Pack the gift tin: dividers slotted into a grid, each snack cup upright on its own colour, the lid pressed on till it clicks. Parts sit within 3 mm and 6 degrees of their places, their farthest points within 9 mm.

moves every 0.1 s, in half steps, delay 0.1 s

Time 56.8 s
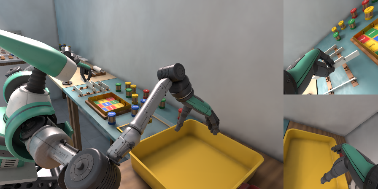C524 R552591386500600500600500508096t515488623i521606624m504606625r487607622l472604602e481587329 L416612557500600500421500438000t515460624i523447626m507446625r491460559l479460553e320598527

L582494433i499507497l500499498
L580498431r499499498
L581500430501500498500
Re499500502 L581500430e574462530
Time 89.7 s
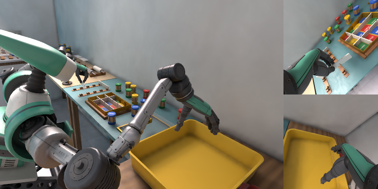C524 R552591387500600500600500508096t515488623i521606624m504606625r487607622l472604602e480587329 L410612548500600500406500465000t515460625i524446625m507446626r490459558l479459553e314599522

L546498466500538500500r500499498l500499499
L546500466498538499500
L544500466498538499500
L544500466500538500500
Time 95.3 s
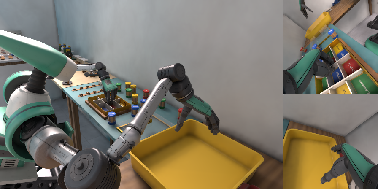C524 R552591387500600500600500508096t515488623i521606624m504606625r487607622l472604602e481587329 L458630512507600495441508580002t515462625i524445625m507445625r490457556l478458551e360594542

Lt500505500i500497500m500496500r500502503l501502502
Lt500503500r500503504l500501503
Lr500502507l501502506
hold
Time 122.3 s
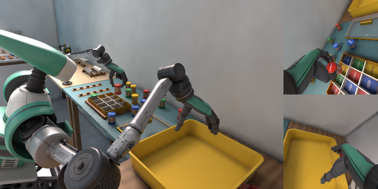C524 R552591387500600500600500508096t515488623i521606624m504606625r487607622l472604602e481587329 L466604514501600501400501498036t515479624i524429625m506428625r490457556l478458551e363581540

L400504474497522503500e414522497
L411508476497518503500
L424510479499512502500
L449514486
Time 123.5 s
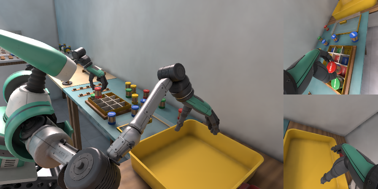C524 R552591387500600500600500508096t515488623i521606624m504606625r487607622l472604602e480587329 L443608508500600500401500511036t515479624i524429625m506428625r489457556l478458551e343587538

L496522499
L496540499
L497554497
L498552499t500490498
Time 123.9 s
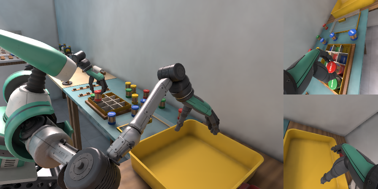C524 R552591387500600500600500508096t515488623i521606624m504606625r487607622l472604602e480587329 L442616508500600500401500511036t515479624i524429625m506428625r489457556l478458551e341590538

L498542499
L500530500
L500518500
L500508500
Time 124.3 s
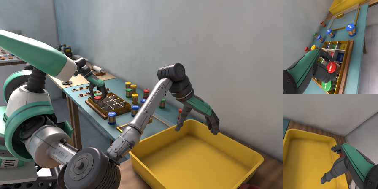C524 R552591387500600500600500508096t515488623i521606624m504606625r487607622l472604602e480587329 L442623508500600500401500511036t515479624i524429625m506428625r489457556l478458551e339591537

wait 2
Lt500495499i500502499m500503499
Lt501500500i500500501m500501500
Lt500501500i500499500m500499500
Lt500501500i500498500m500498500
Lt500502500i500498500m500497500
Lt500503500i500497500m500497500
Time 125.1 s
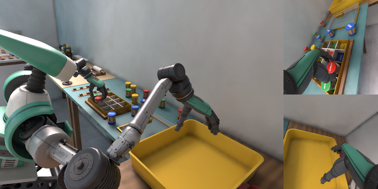C524 R552591387500600500600500508096t515488623i521606624m504606625r487607622l472604602e480587329 L442624508500600500401500511043t515483624i524426625m506424625r489457556l478458551e339592537

Li500497500m500497500
Li500497500r500502504l501502503
Lr500501504l500501503
Lr501502507l500501504
L500494500l500501502
L500482500r500500504l501502504
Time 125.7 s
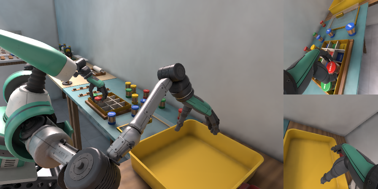C524 R552591387500600500600500508096t515488623i521606624m504606625r487607622l472604602e480587329 L442623508500600500401500511046t515484624i524424625m506423625r490459562l478459555e339592537

L501464506t500503500i500496500m500497500r500500502
L506446515r500500502l501501503
L519446537500496500500
L536460566500490500500r500500501l500500501e529482509
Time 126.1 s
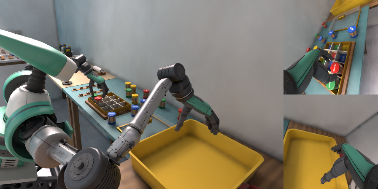C524 R552591387500600500600500508096t515488623i521606624m504606625r487607622l472604602e480587329 L443616510500600500401500511050t514486624i524421625m506420625r490460565l479461558e341590538

L547478588500484500500r500500501l500499501e534484510
L549492595500480500500e535490508
L550500596501478498500e540494508
L551498599503478500500e543492507
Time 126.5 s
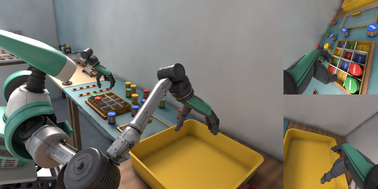C524 R552591387500600500600500508096t515488623i521606624m504606625r487607622l472604602e481587329 L454611529500600499400500498052t514487624i524420625m506420625r490460566l479461559e350587540

L551500599503478500500e545490506
L552500597501478498500
L552500597501476498500
L551502599501476498500
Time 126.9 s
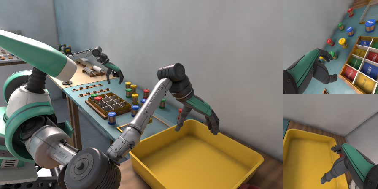C524 R552591387500600500600500508096t515488623i521606624m504606625r487607622l472604602e481587329 L464610548500600499401500484052t514487624i524420625m506420625r490460566l479461559e358585541

L551502599503478500500
L552502597503478500500
L548508592503480500500e577490488
L543518583503484500500e572494485
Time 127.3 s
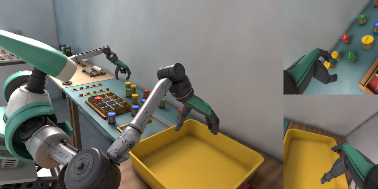C524 R552591387500600500600500508096t515488623i521606624m504606625r487607622l472604602e481587329 L477611571500600499406499466052t514487624i524420625m506420625r490460566l479461559e378583539

L531522562501490498500
L518526535
L506520515
L502508504
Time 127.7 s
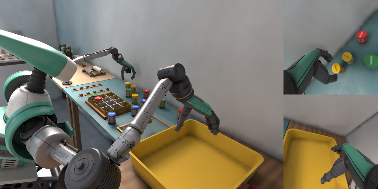C524 R552591387500600500600500508096t515488623i521606624m504606625r487607622l472604602e481587329 L482616583500600499408499461052t514487624i524420625m506420625r490460566l479461559e386584537

L500502500503500500500
L500500500
hold
hold
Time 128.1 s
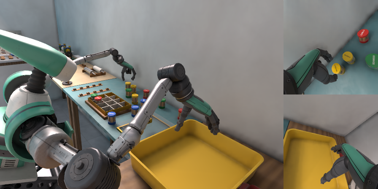C524 R552591387500600500600500508096t515488623i521606624m504606625r487607622l472604602e481587329 L483616583500600500408500461052t514487624i524420625m506420625r490460566l479461559e386585537

hold
L501506498
L501516498
L500528500
L500536500t501497500i500503500m500503500
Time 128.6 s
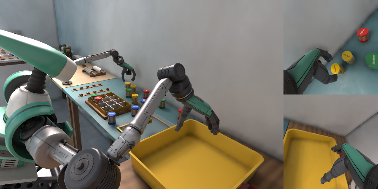C524 R552591387500600500600500508096t515488623i521606624m504606625r487607622l472604602e481587329 L483620583500600500408500461052t514487624i524420625m506420625r490460566l479461559e386586538

L500532500t501495500i500505500m500505500
L500518500i500505500m500505500
L500508500t500496500i500505500m500505500
Lt500496500i500505500m500505500
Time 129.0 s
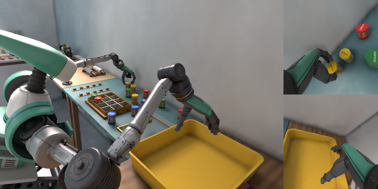C524 R552591387500600500600500508096t515488623i521606624m504606625r487607622l472604602e481587329 L483625583500600500408500460042t515482624i524425625m506425625r490460566l479461559e385588538

Li500505500m500505500
Lt500496500i500505500m500505500
Lt500499500i499501500m500501500
Lt500494499i499502499m500502499r500500499l500500499
L498498499t501489498i499504499m500504498r500500497l501500497
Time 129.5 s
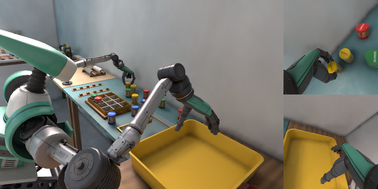C524 R552591387500600500600500508096t515488623i521606624m504606625r487607622l472604602e481587329 L483625583500600500408500460038t515481624i524428626m506429626r490460566l479461559e385588538

L498488499
L498472499i500506499m500505498r500500497
L498446499r500500497l500500498
L495428493m500505499l500500498e508466494
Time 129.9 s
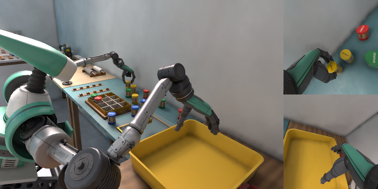C524 R552591387500600500600500508096t515488623i521606624m504606625r487607622l472604602e481587329 L483621583500600500408500460036t515480624i524429625m506429625r490460563l479461557e385587538

L481424469500504500500r500500497l500500498
L464434447500510500500r500500497l501499498
L449456430500518500500
L443478419500524500500r500499497l500499498
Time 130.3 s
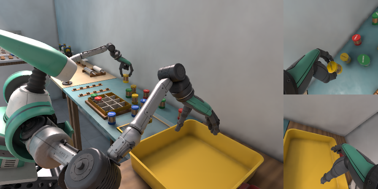C524 R552591387500600500600500508096t515488623i521606624m504606625r487607622l472604602e481587329 L476605573500600501405500467036t515480624i524429625m506429625r490460559l479460553e376582539

L441494412499528502500e417510509
L439498408497528500500e421508505
L437498409497528500500r499499499l500499499
L439500411499530502500
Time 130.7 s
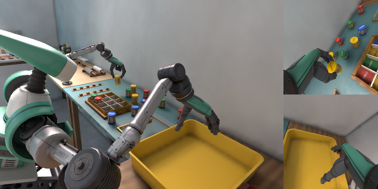C524 R552591387500600500600500508096t515488623i521606624m504606625r487607622l472604602e481587329 L463604554501600501401501487036t515480624i524429625m506429625r490459557l479459552e359584540

L439502411499530502500
L441504412497528500500r500499499
L445506419497524500500
L452510429499518502500
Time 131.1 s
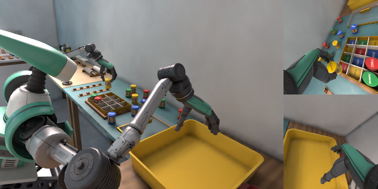C524 R552591387500600500600500508096t515488623i521606624m504606625r487607622l472604602e481587329 L450605535501600501400501507036t515480624i524429625m506429625r490458556l478458551e347588539

L467514452499510502500
L483514473
L493510489
hold
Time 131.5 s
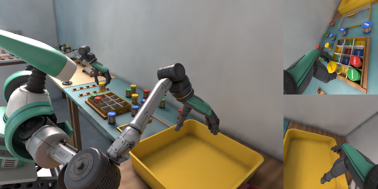C524 R552591387500600500600500508096t515488623i521606624m504606625r487607622l472604602e481587329 L445608528500600501401500511036t515480624i524429625m506429625r490458556l478458551e342589538

L498500499499500502500
hold
hold
hold
L500510500
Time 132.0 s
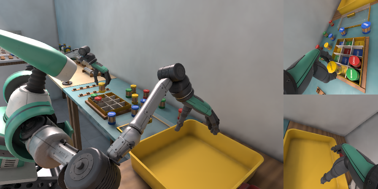C524 R552591387500600500600500508096t515488623i521606624m504606625r487607622l472604602e481587329 L445608528500600500401500511036t515480624i524429625m506429625r490458556l478458551e343589538

L498524499
L498542499
L498554499
L497554500
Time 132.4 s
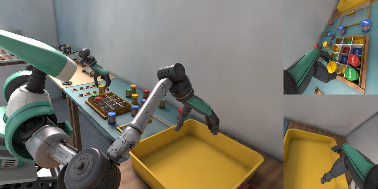C524 R552591387500600500600500508096t515488623i521606624m504606625r487607622l472604602e481587329 L445615528500600500401500511036t515480624i524429625m506429625r490458556l478458551e340591538

L498544499
L500530500
L500518500
L500508500
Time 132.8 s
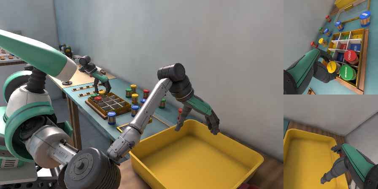C524 R552591387500600500600500508096t515488623i521606624m504606625r487607622l472604602e481587329 L445623528500600500401500511036t515480624i524429625m506429625r490458556l478458551e339593537

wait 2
Lt500495499i499503499m500502499
Lt500501500i500500501m500501500
Li500499500m500499500
Lt500501500i500498500m500498500
Lt500502500i500498499m500497500
Lt500503500i500497500m500497500
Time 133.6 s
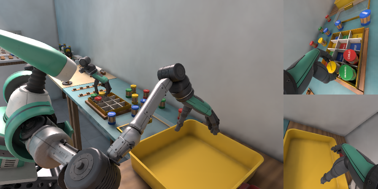C524 R552591387500600500600500508096t515488623i521606624m504606625r487607622l472604602e481587329 L445624528500600500401500511041t515482624i524427625m506427625r490458556l478458551e339593537

Lt500503500i500497500m500497500
Lt500501500i500497500m500497500r500500503l500501501
Lr500501504l501502505
Lr500502507l500501504
L500492500m500499500r500500504l500501503
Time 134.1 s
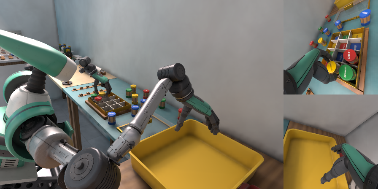C524 R552591387500600500600500508096t515488623i521606624m504606625r487607622l472604602e481587329 L445624528500600500401500511046t515484624i524423625m506423625r490459561l479460555e339593537

L498482499r500500503l500500502
L503466497t500503500i499496500m500496500r500500502
L511448496l500500502e519480508
L533444491r500500502e542472512
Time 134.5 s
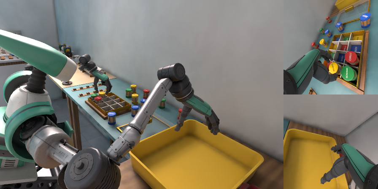C524 R551591387500600500600500508096t515488623i521606624m504606625r487607622l472604602e481587329 L446617528500600500401500511051t515486624i523420625m506420625r490459564l478460557e341591538

L567456482i500499500r500500502l500500502e570470516
L590476473
L600488471r500501501
L602496470l501501501
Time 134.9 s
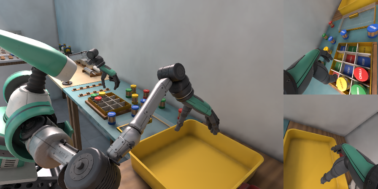C524 R552591387500600500600500508096t515488623i521606624m504606625r487607622l472604602e481587329 L463611523499600500401499512053t515487624i523420625m506419625r490459566l478460559e359585541

L602498470
L602500470e597480487
L602500470e596478478
L602500470
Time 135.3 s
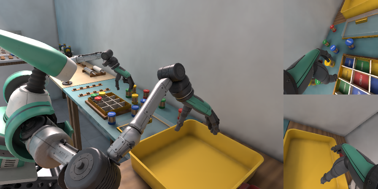C524 R552591387500600500600500508096t515488623i521606624m504606625r487607622l472604602e480587329 L486610516499600500401499512053t515487624i523420625m506419625r490460566l479461560e381581538

L602502470
L598510472
L587518476
L562524481
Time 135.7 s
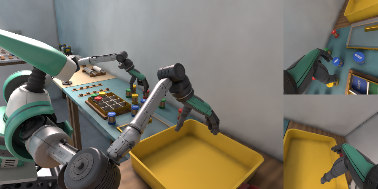C524 R552591387500600500600500508096t515488623i521606624m504606625r487607622l472604602e480587329 L506612509499600499401499512053t515487624i523420625m506419625r490460566l479461560e401580529

L533524491
L513518497
hold
L500502500501500498500
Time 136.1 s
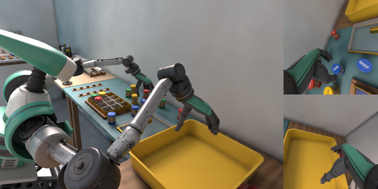C524 R552591387500600500600500508096t515488623i521606624m504606625r487607622l472604602e480587329 L511616508499600500401499511053t515487624i523420625m506419625r490460566l479461560e405582527

hold
hold
L499498502
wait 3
L500508500
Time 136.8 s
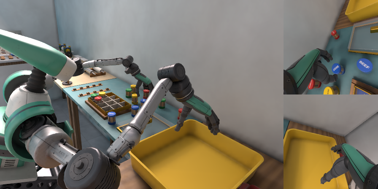C524 R552591387500600500600500508096t515488623i521606624m504606625r487607622l472604602e480587329 L511616508500600500401500511053t515487624i523420625m506419625r490460566l479461560e405582527

L500518500e499498502
L500528500e497502503
L500534500t500497500i500503500m500503500
L500530500t500495500i500505500m500505500
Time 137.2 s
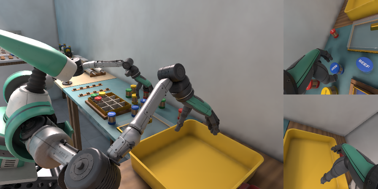C524 R552591387500600500600500508096t515488623i521606624m504606625r487607622l472604602e481587329 L511622508500600500401500511052t515487624i523420625m506420625r490460566l479461560e405583528

L499520502m500505500
Lt500496500i500505500m500505500
L498502499t500496500i500504500m500505500
Li500504500m500505500
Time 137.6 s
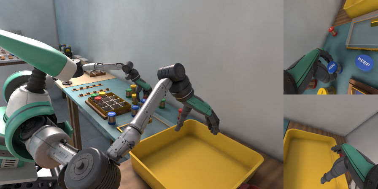C524 R552591387500600500600500508096t515488623i521606624m504606625r487607622l472604602e481587329 L511625508500600500401500511040t515481624i523426625m506426625r490460566l479461560e404585528

Lt500496500i500504500m500505500
Lt500501500i500499500m500502500
Lt500496500i500501500r500500499l500500499
L500498500t501491499i500503500m500503499r500500497l500500498
L500488500t501489498i500505499m500504498l501500497
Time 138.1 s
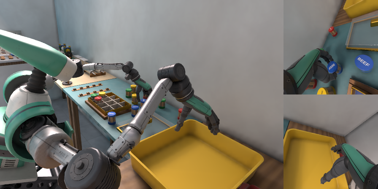C524 R552591387500600500600500508096t515488623i521606624m504606625r487607622l472604602e481587329 L511625508500600500401500511038t515481624i524427625m506429626r490460566l479461559e404585528

L500470500t501489498i500506499m500506498r500500497
L496444499i499506499m500507498r500500497l501499497
L487424500t500490498r500500497
L459422505r500500497l500500498
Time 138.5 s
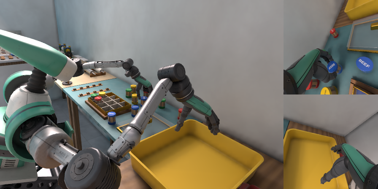C524 R552591387500600500600500508096t515488623i521606624m504606625r487607622l472604602e481587329 L511616508500600500401500511036t515479624i524428625m506429625r490460562l479461556e404581528

L429436511r500500497l500500498e441472527
L406460513e417482538
L394480516r500499497l500499498
L388496516
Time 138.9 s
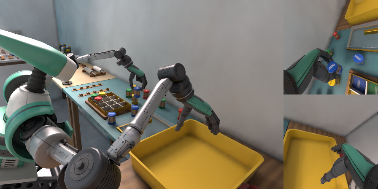C524 R552591387500600500600500508096t515488623i521606624m504606625r487607622l472604602e481587329 L495605511501600501401500511036t515480624i524429625m506430625r491460559l479460553e388577535

L388500516
L389502515m500505499r499499499l500499499
L389502515
L398506514e403518508
